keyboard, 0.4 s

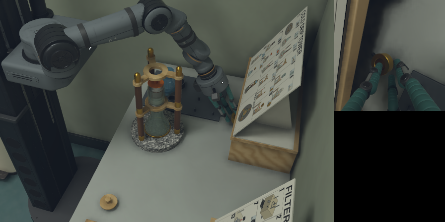R 241 1048 1007, 48 87 -14, -66 25 -71, 32. Camera 1852, 0 72 70, 100 0 0

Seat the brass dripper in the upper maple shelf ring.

> d2 f5
